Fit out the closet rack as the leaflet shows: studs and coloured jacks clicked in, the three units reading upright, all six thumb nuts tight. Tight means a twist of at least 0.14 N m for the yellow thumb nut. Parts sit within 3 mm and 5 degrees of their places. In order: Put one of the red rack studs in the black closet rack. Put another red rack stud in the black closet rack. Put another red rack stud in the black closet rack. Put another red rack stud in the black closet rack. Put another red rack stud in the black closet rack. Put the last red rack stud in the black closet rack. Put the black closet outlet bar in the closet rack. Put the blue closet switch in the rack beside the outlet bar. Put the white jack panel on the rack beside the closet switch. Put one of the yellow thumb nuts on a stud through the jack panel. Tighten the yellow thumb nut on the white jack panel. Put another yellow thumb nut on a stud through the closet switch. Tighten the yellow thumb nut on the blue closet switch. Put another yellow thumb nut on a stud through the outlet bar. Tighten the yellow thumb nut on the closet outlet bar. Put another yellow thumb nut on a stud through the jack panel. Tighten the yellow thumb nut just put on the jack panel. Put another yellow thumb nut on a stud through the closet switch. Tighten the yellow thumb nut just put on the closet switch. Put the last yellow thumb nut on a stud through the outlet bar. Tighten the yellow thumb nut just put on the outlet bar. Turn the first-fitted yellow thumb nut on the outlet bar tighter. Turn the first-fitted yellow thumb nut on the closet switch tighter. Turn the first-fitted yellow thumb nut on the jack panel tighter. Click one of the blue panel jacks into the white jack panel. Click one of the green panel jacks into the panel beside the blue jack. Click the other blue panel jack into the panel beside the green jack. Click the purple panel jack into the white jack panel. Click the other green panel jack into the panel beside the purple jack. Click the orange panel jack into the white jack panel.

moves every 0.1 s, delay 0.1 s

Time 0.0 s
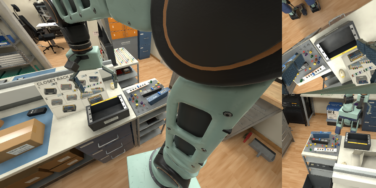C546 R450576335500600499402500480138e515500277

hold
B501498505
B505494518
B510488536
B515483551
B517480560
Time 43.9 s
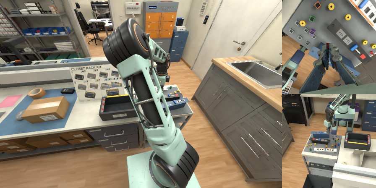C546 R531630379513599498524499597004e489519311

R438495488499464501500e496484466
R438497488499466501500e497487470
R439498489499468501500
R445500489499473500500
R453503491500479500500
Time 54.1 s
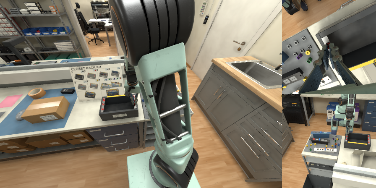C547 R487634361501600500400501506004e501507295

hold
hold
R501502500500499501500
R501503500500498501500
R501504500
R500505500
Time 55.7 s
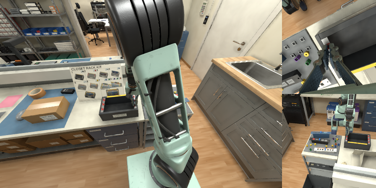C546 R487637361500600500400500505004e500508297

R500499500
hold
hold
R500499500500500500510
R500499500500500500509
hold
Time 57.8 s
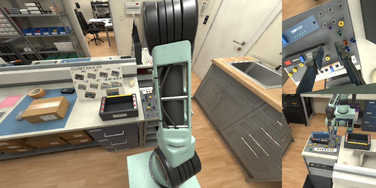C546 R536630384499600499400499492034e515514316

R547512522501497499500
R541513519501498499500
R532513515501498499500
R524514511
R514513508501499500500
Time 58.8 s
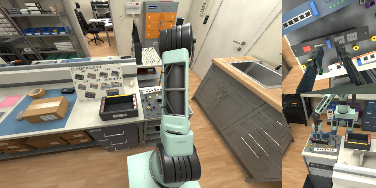C546 R561641396499600500401499486034e525525331

hold
R500504499500500499490
R500510498
R500514498500501499500
R500514498
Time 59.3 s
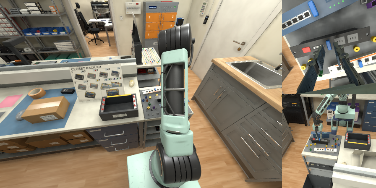C546 R561645395501600500401500487024e525526332

R500512499
R500508500
R500504500
hold
hold
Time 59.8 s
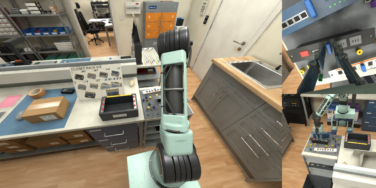C546 R561649395501600500401501487024e525527333

R500500501500500500476
hold
R500500500
hold
hold
hold
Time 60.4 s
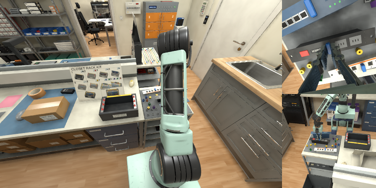C546 R561649395501600500401501487012e525527333

R500499500
R500492499
R497483499
R487472495
R475464491
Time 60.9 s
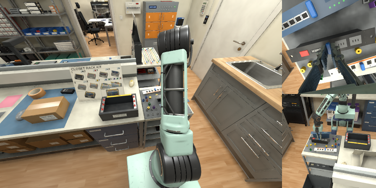C547 R560644394501600500401501487012e523524329

R465463487
R460467485
R457472484e481482470
R456475483
R454477483
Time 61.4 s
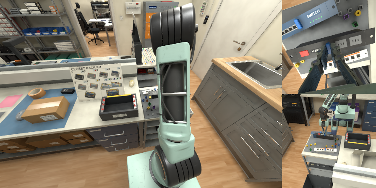C547 R540627387501600500401501487012e514512313

R454478483
R453480483
R452482482
R451484482
R451486481
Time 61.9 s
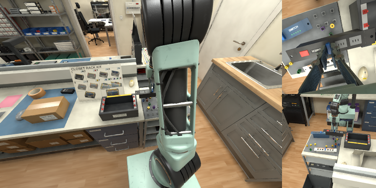C547 R514616377501600500401501487012e510506298

R450487482
R450489482
R450492481
R450495481
R449499481
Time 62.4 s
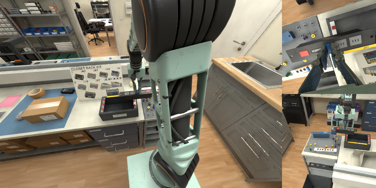C547 R487611367502600500401501487012e507504290

R451504482
R453512483
R457519485e479506501
R468525488500499501500e479507504
R479528492e482507506
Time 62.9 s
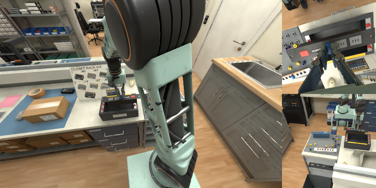C547 R462617358501600500401501487012e498507291

R490526495500500501500
R495522498
R499515499
R500508500
hold
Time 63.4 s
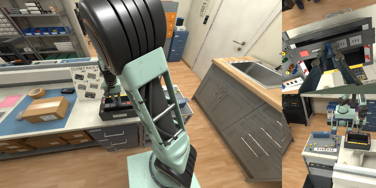C547 R458630356501600500401501487012e493510294

R501500500
hold
hold
hold
R500499499
R500499497
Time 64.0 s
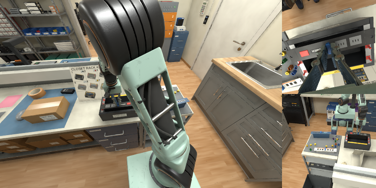C547 R458630356501600500401501487012e493510294

R500500497
R500500497
R500502498499500500500
R500504499
R500505500
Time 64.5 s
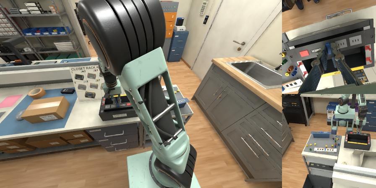C546 R458631355501600499401501487012e492510294

R500504500
R500504500
R501505500
R501505500
R500504500
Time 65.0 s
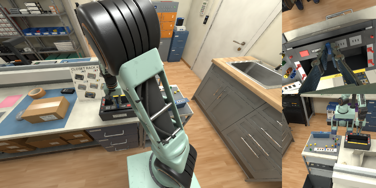C547 R458635355501600499401501487012e491511295

R500503500
R500502500
R500501500
hold
hold
R500499500
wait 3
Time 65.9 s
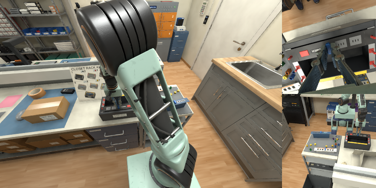C546 R458636355501600499401501487012e491511295

R500500500500500500512
hold
hold
hold
R500498500
R500491500
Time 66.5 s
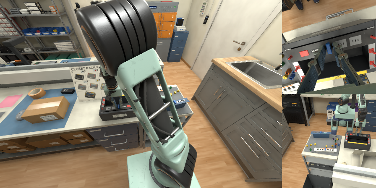C546 R458636355501600499401501487024e491511295

R503485500500500500510
R512482502
R525482504
R541485507500499500500
R553490508500498500500
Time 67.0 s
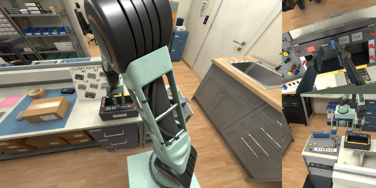C546 R466628357501600499401500486034e499507292

R558494509500498500500
R559496509500498499500
R560497509500498499500
R560499509500498499500
R560500509500497500500
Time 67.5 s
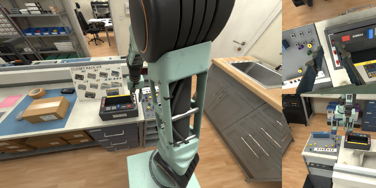C546 R497625361500600500402500482034e511504291

R561501509500497499500
R560502509500497499500
R560503509
R560504510500498499500
R559505509501497499500e507506519
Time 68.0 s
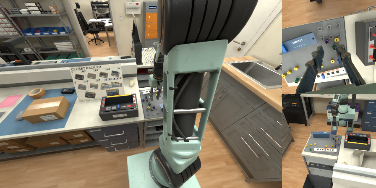C546 R530626366500600499403499478034e518505298

R558507509
R553508508501498499500
R547509507
R539509506500499500500
R529510504
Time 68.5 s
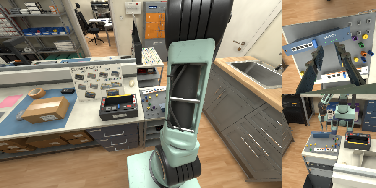C546 R559630370499600500403499474034e524509310

R520511503500499499500
R510510502
R503507501
hold
hold
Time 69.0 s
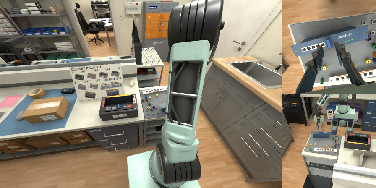C546 R566635371500600500404500473034e526512314

hold
R501506499501500500490
R501513498
R501515498
R500513499
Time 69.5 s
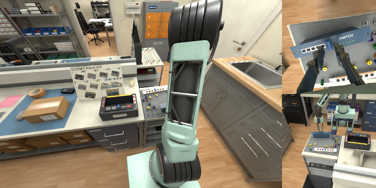C546 R566639371500600500404500473024e527513316

R500510500
R500507500500500500476
hold
hold
hold
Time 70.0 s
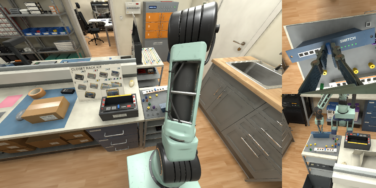C546 R566642371500600500404500473012e527514318

hold
hold
R500499500
R500493500
R498484500500499500500
R492471500500493500500
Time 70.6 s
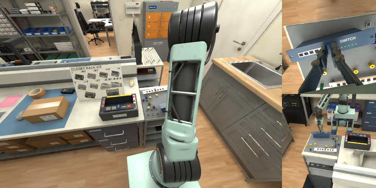C547 R566641370500600500404500473012e527513315

R483462500500485500500
R475464499500479499500
R470470499500477500500
R468477499500476500500
R468481500500476501500
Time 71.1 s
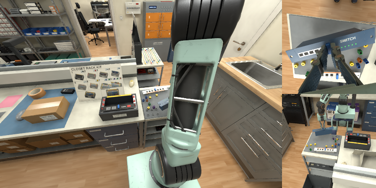C547 R555624370500600500418500443012e524506302

R469484499500476501500
R470485499500476500500
R470487499500476500500
R470489499500477501500
R472490499500476500500
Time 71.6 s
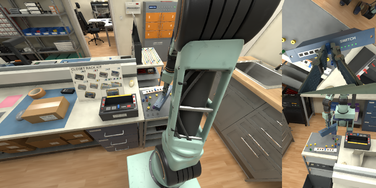C546 R538617370500600500452500412012e523503295

R472490499500476500500
R471491498500477501500
R472492499500477501500
R473492499500476500500
R473492499500476500500
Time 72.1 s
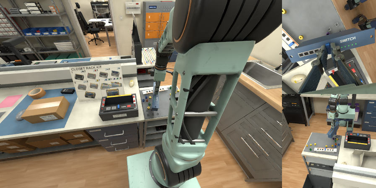C547 R522613369500600500496500400012e521502291

R473493499500477500500
R473494499500477500500
R472494499500477500500
R471495499500476501500
R472495499500476501500
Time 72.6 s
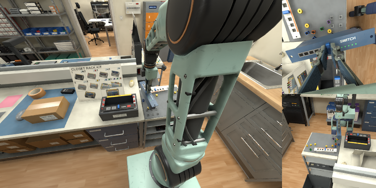C547 R508610369500600500540500408012e519502291

R472495499500476500500
R471495499500477500500
R470496499500477501500
R470497499500476501500
R470498498500476500500e490503504
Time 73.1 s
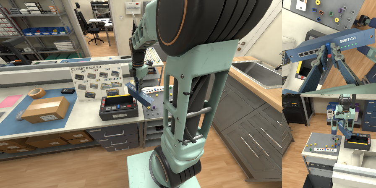C547 R492609369500600499576500435012e516503293

R468498499501476500500
R467498499501477500500
R467499499500477501500
R464502498500476501500
R463505498500477500500
